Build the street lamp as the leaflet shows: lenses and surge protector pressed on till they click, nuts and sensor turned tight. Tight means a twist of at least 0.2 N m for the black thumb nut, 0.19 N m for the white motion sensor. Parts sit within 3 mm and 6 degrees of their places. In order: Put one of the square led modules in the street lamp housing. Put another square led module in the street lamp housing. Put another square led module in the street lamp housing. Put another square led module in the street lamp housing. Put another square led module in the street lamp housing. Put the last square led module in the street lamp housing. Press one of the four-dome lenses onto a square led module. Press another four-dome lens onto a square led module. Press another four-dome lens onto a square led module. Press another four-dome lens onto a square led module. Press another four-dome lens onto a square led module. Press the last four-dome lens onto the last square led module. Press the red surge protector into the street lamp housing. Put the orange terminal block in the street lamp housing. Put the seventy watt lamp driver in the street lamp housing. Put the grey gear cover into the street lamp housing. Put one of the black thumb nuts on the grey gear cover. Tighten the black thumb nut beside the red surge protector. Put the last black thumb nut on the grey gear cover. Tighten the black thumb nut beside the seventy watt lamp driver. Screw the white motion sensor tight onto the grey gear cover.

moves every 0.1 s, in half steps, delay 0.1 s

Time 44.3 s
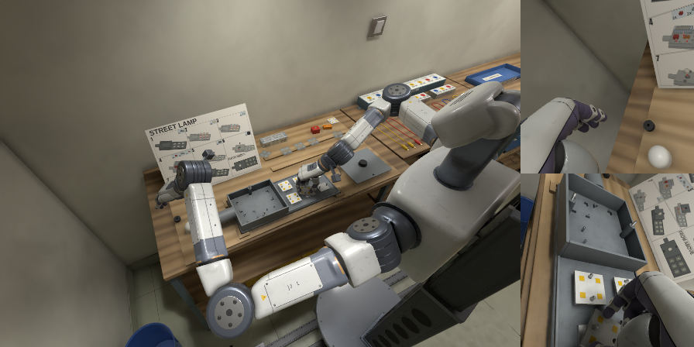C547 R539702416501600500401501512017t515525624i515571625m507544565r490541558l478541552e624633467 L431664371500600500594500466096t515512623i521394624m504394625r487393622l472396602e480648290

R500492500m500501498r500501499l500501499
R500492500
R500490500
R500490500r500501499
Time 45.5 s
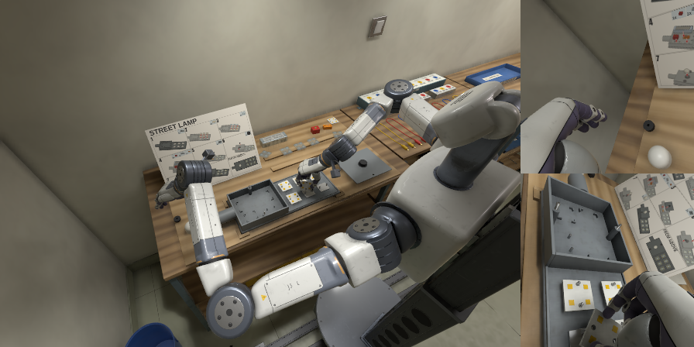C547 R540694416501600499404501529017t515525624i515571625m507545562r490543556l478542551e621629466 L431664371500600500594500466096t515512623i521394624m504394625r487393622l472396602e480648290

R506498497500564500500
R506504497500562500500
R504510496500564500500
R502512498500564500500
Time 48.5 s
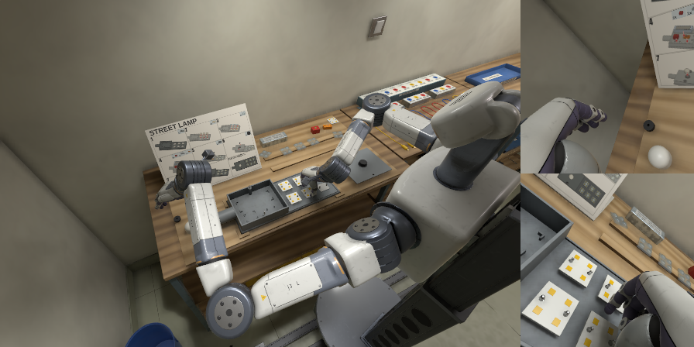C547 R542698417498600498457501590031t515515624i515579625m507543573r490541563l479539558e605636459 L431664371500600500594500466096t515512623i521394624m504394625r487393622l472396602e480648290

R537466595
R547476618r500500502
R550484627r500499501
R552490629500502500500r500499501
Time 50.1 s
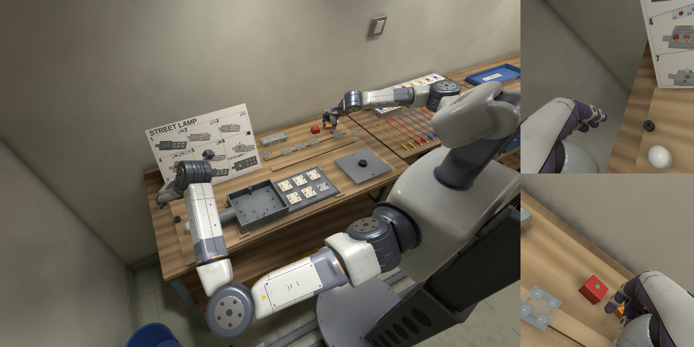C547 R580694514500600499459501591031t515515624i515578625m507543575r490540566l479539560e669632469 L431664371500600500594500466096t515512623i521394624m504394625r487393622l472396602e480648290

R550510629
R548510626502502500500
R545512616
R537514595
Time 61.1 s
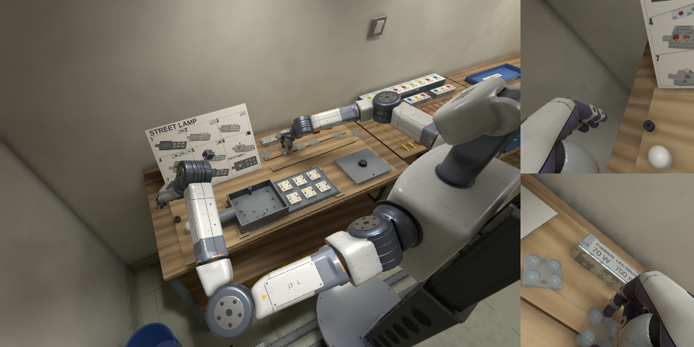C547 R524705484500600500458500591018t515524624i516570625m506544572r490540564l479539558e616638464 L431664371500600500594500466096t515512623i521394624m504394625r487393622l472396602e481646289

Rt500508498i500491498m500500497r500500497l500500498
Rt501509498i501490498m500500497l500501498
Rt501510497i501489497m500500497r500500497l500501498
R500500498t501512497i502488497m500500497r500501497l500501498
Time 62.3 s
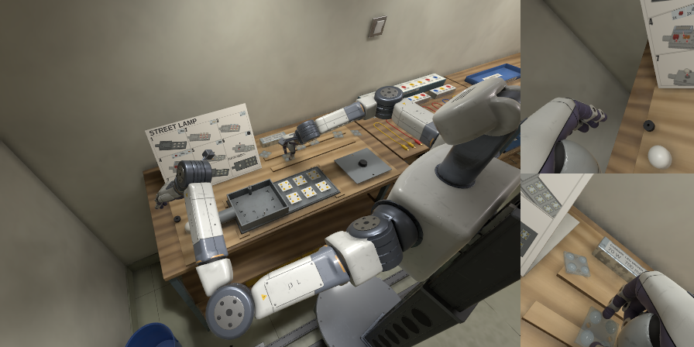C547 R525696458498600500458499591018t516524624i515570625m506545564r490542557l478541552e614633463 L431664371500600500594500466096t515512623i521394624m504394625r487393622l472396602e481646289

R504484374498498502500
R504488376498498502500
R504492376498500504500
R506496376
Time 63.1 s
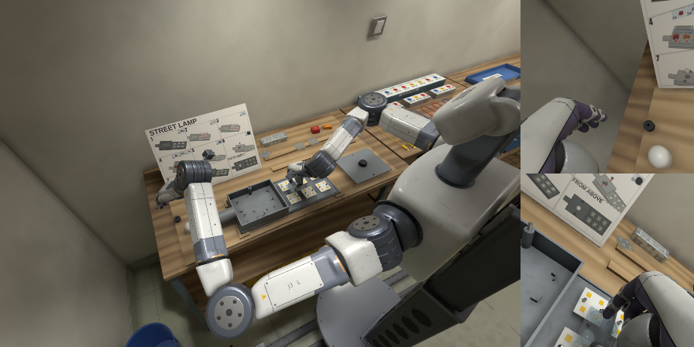C547 R527695412495600498458500591018t516524624i515570625m506545563r490543557l478541552e595634451 L431664371500600500594500466096t515512623i521394624m504394625r487393622l472396602e481646289

R499520474e483518486
Re496514498 Le500506500
hold
R500496502500500502500
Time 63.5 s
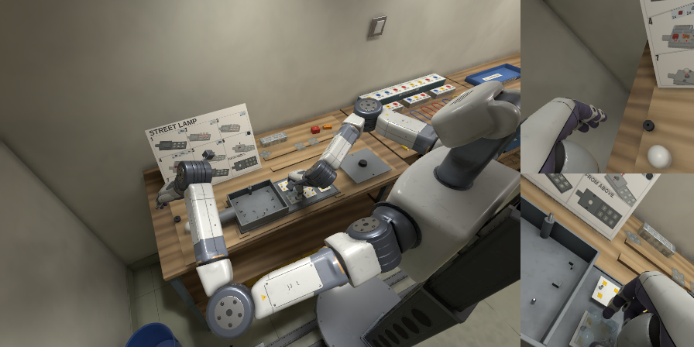C547 R527697409495600498458500591018t516524624i515570625m506545563r490543557l478541552e593637450 L431663371500600500594500466096t515512623i521394624m504394625r487393622l472396602e480647290

hold
hold
R500506498500498498500
R500510496502496496500e498516498
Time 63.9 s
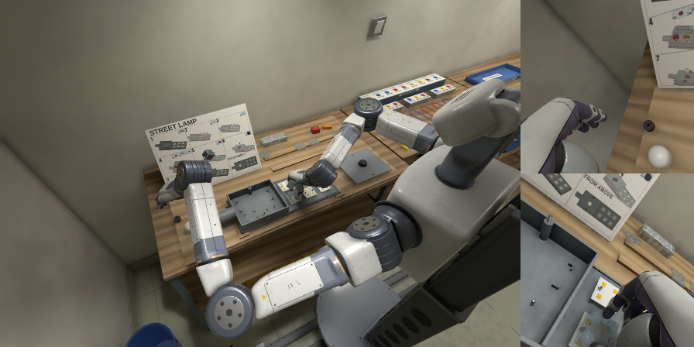C547 R527697409494600498457500590018t516524624i515570625m506545563r490543557l478541552e593637450 L431664371500600500594500466096t515512623i521394624m504394625r487393622l472396602e480647289

R500514496e500530498
R500514498e502534498
R500514500
R500512500 L500500500
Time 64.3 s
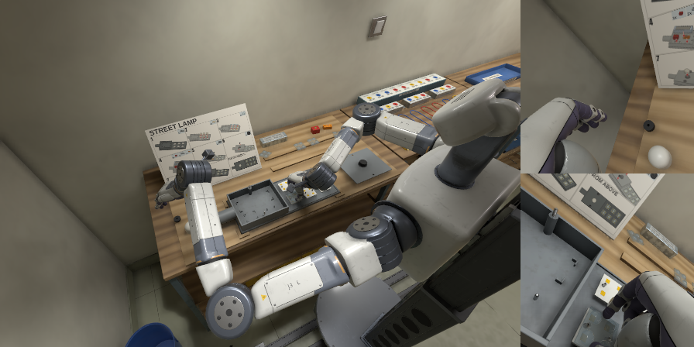C547 R527700408496600499456499590018t516524624i515570625m506545563r490543557l478541552e593642449 L431664371500600500594500466096t515512623i521394624m504394625r487393622l472396602e481646289

R500508500
hold
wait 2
R500512500
R500520500
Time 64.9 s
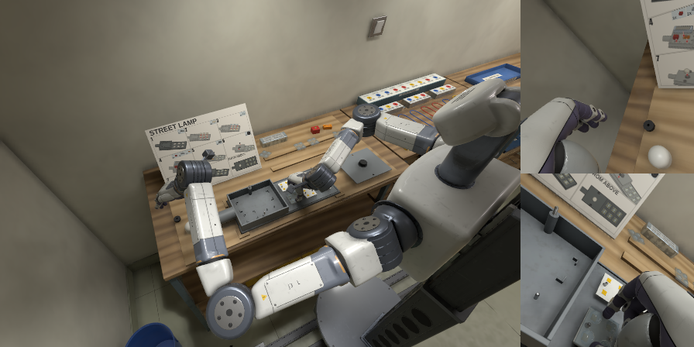C547 R527700408496600499456499590018t515525624i515570625m506545563r490543557l478541552e593643449 L431664371500600500594500466096t515512623i521394624m504394625r487393622l472396602e481646289

R500526500
R500532500
R500534500
hold
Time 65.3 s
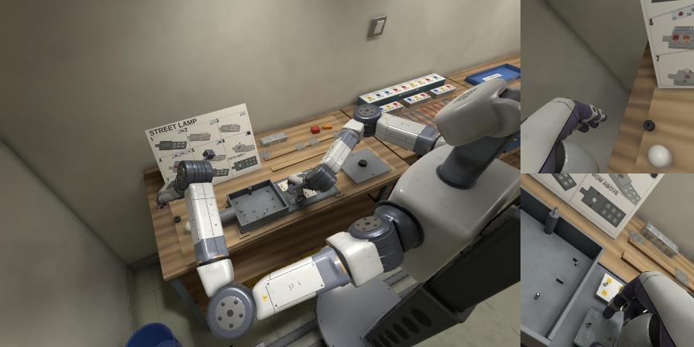C547 R527701408494600499456498590018t515525624i515570625m506545563r490543557l478541552e593643449 L432663371499600500594501466096t515512623i521394624m504394625r487393622l472396602e481646289

hold
R500516502t501512497i502487497
R500502502t501504499i501495499m500499504r500499503l500500501
R500498502t500494501i500504501m500501507r500499504l501498506
R502494502t500491501i500508501m500499510r500498508l500498504
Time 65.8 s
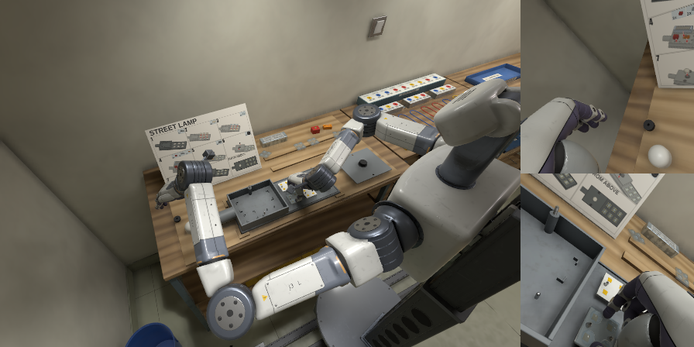C547 R527701408496600499456499590018t515524623i515570625m506544565r490542558l478541552e593642449 L431664371500600500594500466096t515512623i521394624m504394625r487393622l472396602e481646289

R503478508t500490501i500510501l500499503
R507462523i500506500r500499505l500500502
R511458560t500498500i500501500
R517464597
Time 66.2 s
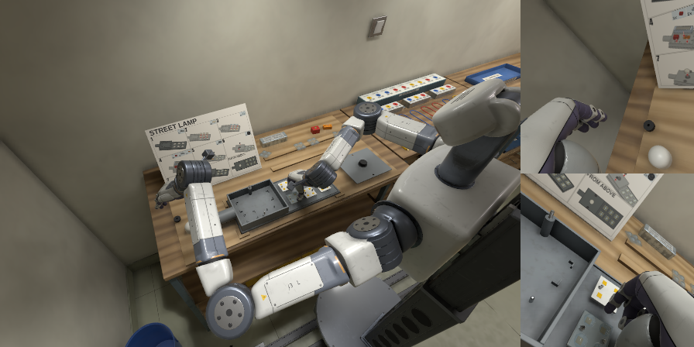C547 R528696411496600499456499590032t515514625i515579626m506543574r490540565l478540557e597638453 L431664371500600500594500466096t515512623i521394624m504394625r487393622l472396602e480646289

R522476623500500498500l500500502e584484558
R523484632e587490552
R525496636500502496500
R523500633l501500501
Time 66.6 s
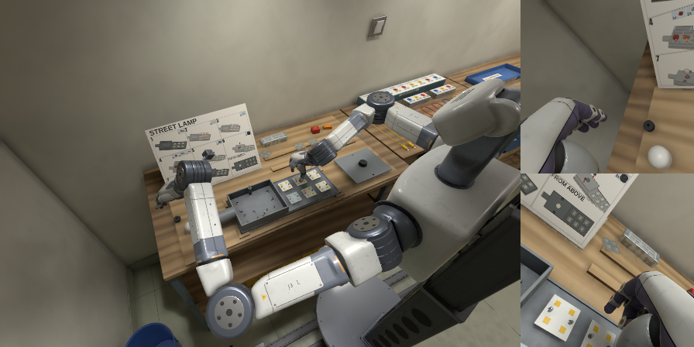C547 R532691435497600499456500590031t515515624i515578626m506543574r490540566l478540559e614635463 L431664371500600500594500466096t515512623i521394624m504394625r487393622l472396602e480647290

R523504633
R523508633502502498500
R523510635
R521514635502502498500
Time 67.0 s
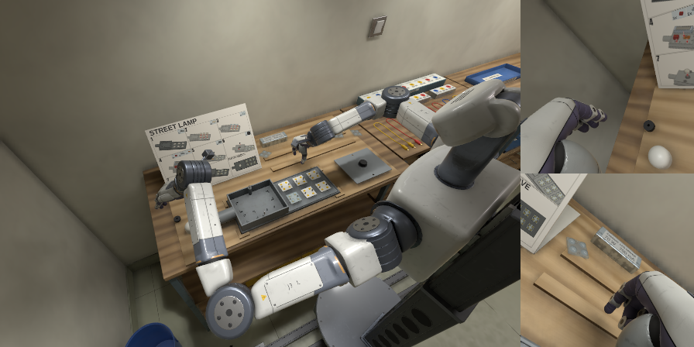C547 R536692461499600499457500590031t515515624i515578626m506543574r490540566l479540560e627635468 L431663371500600500594500466096t515512623i521394624m504394625r487393622l472396602e480647290

R521516631
R522520623500500498500
R517518599
R512518568
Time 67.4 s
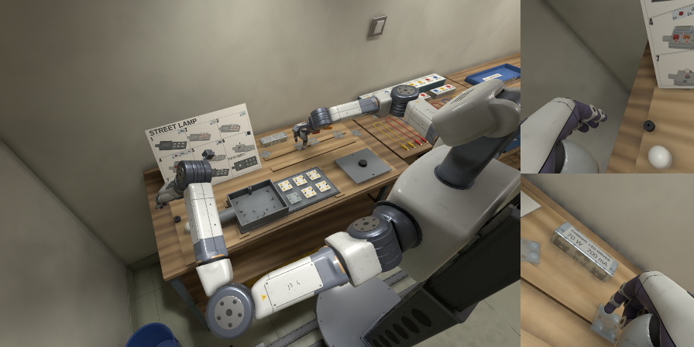C547 R541696486500600499458501591031t515515624i515578626m506543574r490540566l479540560e635636470 L431664371500600500594500466096t515512623i521394624m504394625r487393622l472396602e480647290

R506512537502502500500
hold
hold
hold
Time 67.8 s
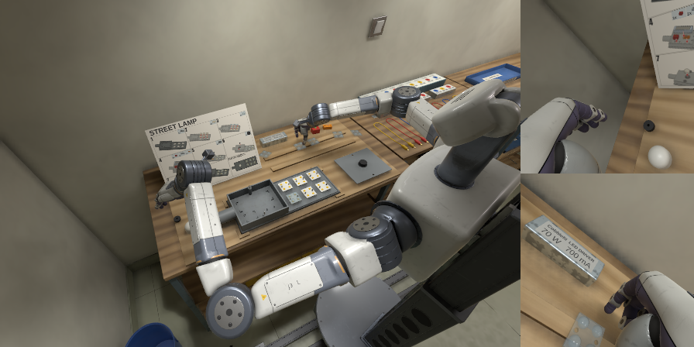C547 R542698493500600500458500591031t515515624i515578626m506543574r490540566l479540560e635637470 L431664371500600500594500466096t515512623i521394624m504394625r487393622l472396602e480647290

hold
hold
R498516496
R499534494500498500500
R500544496
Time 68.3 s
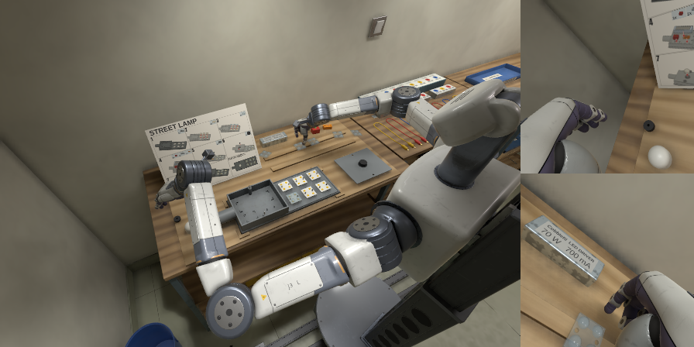C547 R542699492500600500458500591031t515515624i515578626m506543574r490540566l479540560e635638470 L431664371500600500594500466096t515512623i521394624m504394625r487393622l472396602e480647290

R500536500
R500522500
hold
hold
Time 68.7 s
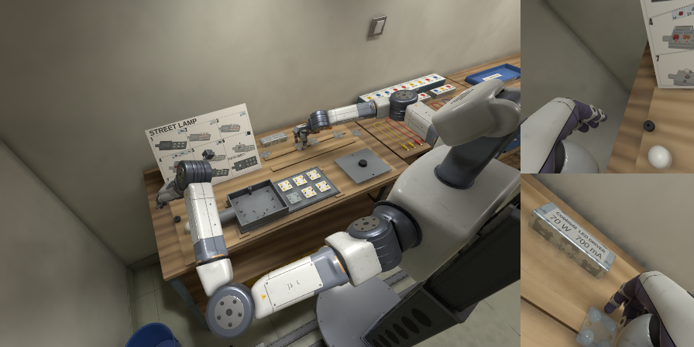C547 R542705492500600500458500591031t515515624i515578626m506543574r490540566l479540560e635641470 L431664371500600500594500466096t515512623i521394624m504394625r487393622l472396602e480647290

R500500500
hold
Rt500505500i500494500
hold
Rt500505500i500494500
Rt500501500i500498500
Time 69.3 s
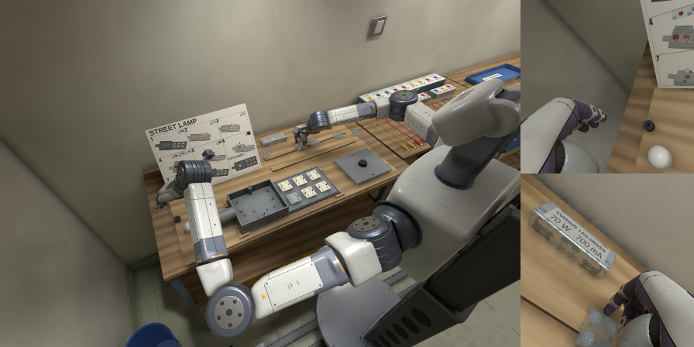C547 R542705492500600500458500591025t515518624i515574626m506543574r490540566l479540560e635641470 L431664371500600500594500466096t515512623i521394624m504394625r487393622l472396602e480647290

Rt500505499i500493498r500500499l500500499
Rt500507499i501492498m500500498r500500498l500500498
Rt500508499i501491499m500500497r500500497l500500497
Rt501507499i501493499m500500497r500500497
Rt501507499i501493499m500500497r500500497l500500498
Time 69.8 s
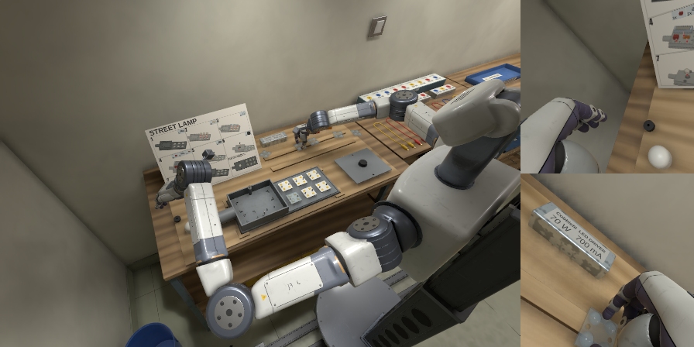C547 R542705492500600500458500591018t515523624i516569625m507543572r490540564l479540557e635641469 L431664371500600500594500466096t515512623i521394624m504394625r487393622l472396602e480647290

Rt501508499i501492498m500500497r500500497l500500498
Rt501509498i501491498m500500497l500501498
R500500498t501510498i501490498m500500497r500501498l500501498
R499486490t501511497i501488497m500500497r500501498l500501498
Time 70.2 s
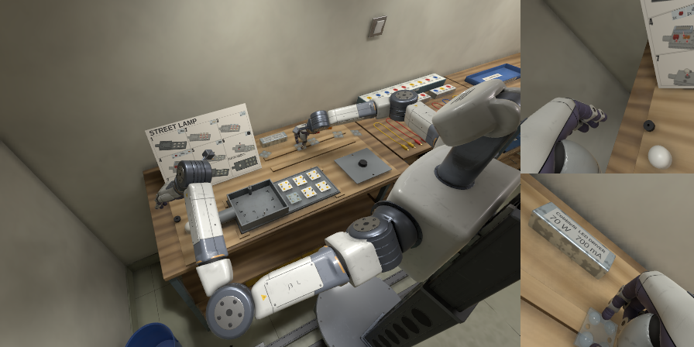C547 R542705492500600500458500591018t515523624i516568625m507543568r490540561l478540555e635641470 L431664371500600500594500466096t515512623i521394624m504394625r487393622l472396602e480647290

R497470473t500512497l500501498
R493456439500500502500t501513497i502486496m500501498r500501498l500501498
R491456402
R488462376498500504500
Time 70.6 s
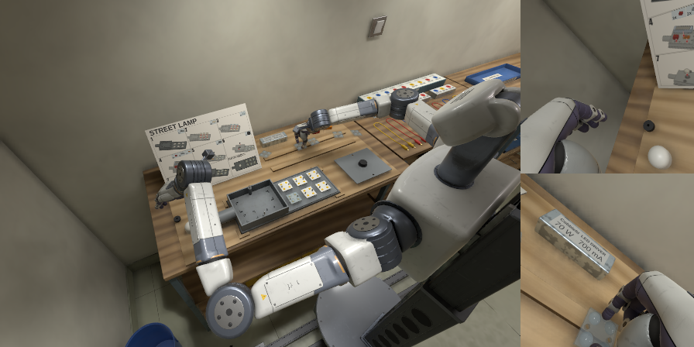C547 R541699484499600500458500591018t515523624i516568625m507544565r490541558l478542552e634637470 L431664371500600500594500466096t515512623i521394624m504394625r487393622l472396602e480647290

R485468365498500504500t501514497m500501498r499501498l500500499
R486478361498500504500
R486486359498500504500
R486494361498502504500
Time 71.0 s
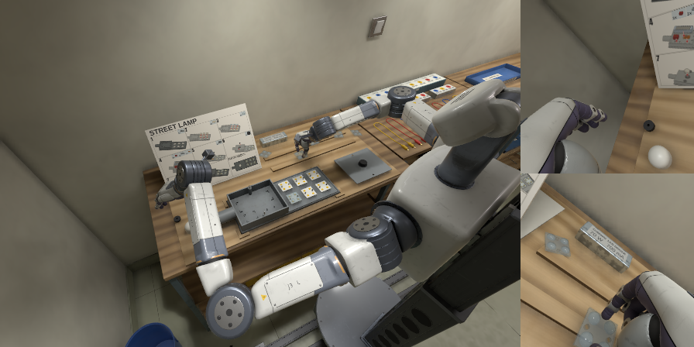C547 R538694458497600499458499591019t515523624i516568625m507545563r490542556l478542551e626636468 L431664371500600500594500466096t515512623i521394624m504394625r487393622l472396602e480647290

R485504371
R487518400498500502500
R492528433
R495522469
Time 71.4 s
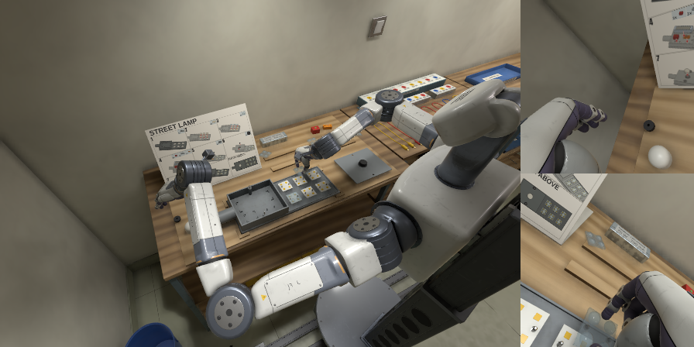C547 R536695435494600498458499591019t515523624i516568625m507545563r490542556l478542551e614639463 L431664371500600500594500466096t515512623i521394624m504394625r487393622l472396602e480647290

R499510490
hold
hold
hold
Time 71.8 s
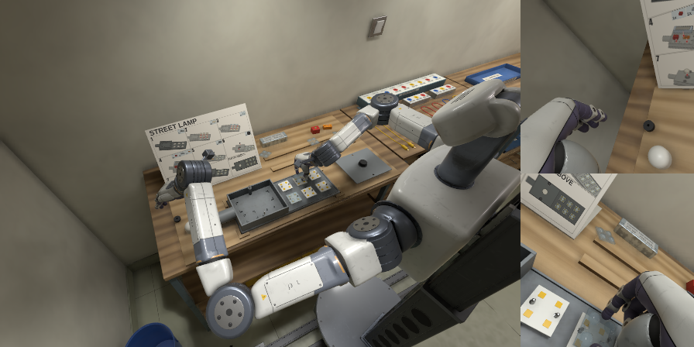C547 R535697433494600498458500591019t515523624i516568625m507545563r490542556l478542551e613640463 L431664371500600500594500466096t515512623i521394624m504394625r487393622l472396602e480647290

R498502500502500500500
R498506498504500500500
R498510498504498500500
R500514498
R500514500
